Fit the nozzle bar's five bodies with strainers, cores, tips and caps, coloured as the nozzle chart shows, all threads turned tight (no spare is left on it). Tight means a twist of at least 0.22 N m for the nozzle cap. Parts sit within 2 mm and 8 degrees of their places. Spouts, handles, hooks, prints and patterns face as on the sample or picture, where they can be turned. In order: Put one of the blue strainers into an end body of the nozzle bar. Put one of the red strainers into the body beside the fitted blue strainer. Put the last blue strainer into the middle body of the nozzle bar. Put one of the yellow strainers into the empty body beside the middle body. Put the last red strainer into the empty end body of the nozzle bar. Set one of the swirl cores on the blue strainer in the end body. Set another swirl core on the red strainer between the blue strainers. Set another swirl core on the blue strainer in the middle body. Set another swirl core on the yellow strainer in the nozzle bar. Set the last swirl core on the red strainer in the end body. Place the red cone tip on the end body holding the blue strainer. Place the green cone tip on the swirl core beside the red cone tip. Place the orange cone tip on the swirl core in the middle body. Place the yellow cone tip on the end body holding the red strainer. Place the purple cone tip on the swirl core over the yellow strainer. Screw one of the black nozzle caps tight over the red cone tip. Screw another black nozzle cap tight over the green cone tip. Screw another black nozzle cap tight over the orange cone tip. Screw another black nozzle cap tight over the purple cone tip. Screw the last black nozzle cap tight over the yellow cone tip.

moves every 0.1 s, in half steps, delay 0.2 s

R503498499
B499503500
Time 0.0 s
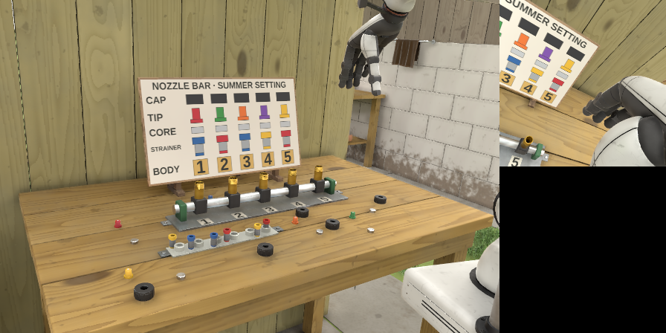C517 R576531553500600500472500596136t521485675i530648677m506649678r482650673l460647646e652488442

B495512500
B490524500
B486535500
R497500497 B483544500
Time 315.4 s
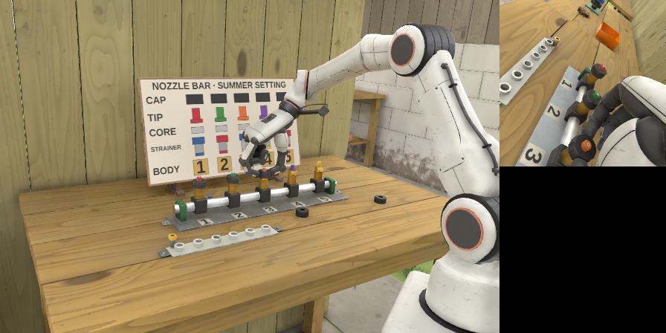C517 R514598545499600498406498465015t523540654i525591656m509561600r486557589l470556580e586505476

R504496495504584502500m500500496r499501496l500501497
R504496495504574502500m500500496r500501496l500501497
R502498496504564500500t502508497m500500496r500501496l500501497
R502498496504554500500
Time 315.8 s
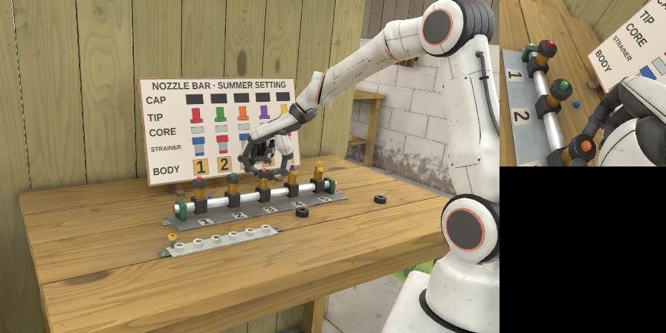C517 R515598546498600499406498534015t524540654i525590656m509561594r486558583l470558575e594493456

R502498496503546499500m500501497r499502498l500501498
R502498496503540499500
R502498496503536499500m500502498r499502499
R500496496503534499500
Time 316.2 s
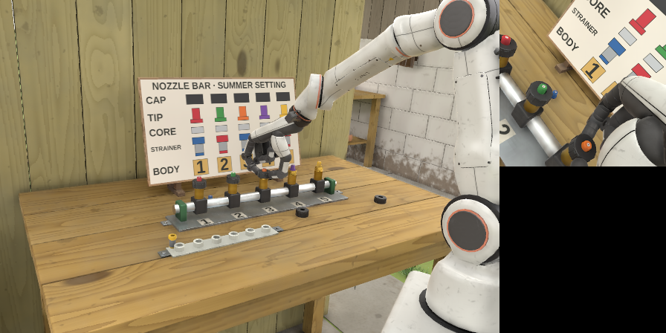C517 R515598546498600501424498565015t524540654i525591656m509562590r486559580l469559573e596491448

R499498497503532499500
R499498497503530499500
R499498497502532501500
R499498497500534500500
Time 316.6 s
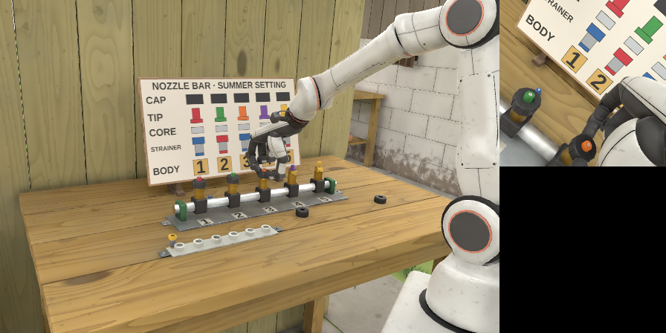C517 R515598545498600502440498580016t524540654i525591656m509564589r485560580l469559573e596490446

R499498497501536498500
R499498497501540498500
R499498497501548498500
R499498497501558498500
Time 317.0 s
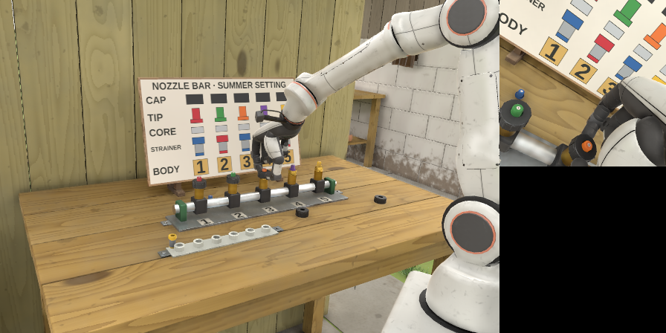C517 R515598545498600502463498593016t523540654i525591656m509564589r485560580l469559573e595490444

R496496498503566499500
R496498498503576499500
R496498498501586498500
R496498498499590497500
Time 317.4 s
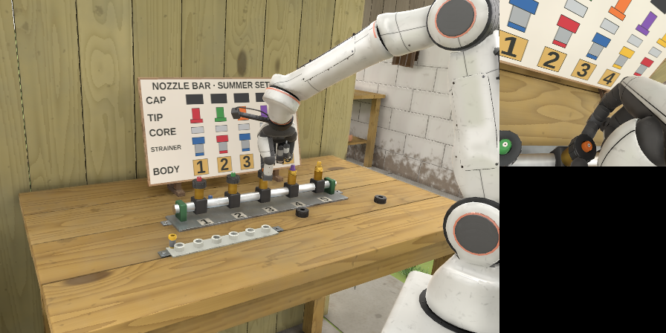C517 R516598545499600502507498600016t523540654i525590656m509564589r485560580l469559573e590491446

R496498498499590497500
R496498498499592497500
R496498498499592497500
R496498498499578497500t502505499i501495498
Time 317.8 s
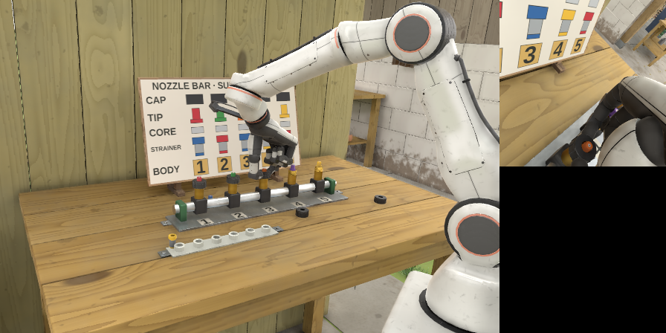C517 R516598544501600502574498567016t523540654i525591656m509564589r485560580l469559573e572500457

R498498499499544497500t500501500i500499500
R500498500498514499500t500499500i500501500
Rt500498500
Rt500497500i500501499
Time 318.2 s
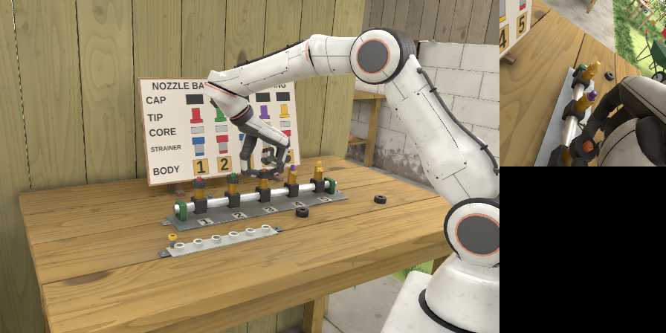C517 R515598544502600501593497536017t523540654i524592657m509564589r485560580l469559573e563508464

Rt500497500i500502499
Rt500497500i500503500
Rt500499500i500502500
R503498499500486500500i500502500m500499504r500499502l500499502
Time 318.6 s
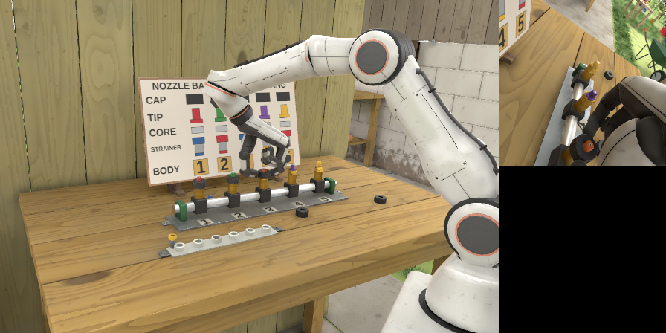C517 R515598544503600501593497536021t523537654i524595656m509564589r485560580l469559573e563509464

R504498502500450500500m500498509r500498506l500500504
R504496502502420501500m500498512r501499505l500498505
R503496499502408501500m500499510r501498509l501496506
R503496499502408501500m500500507r500499507l501497507
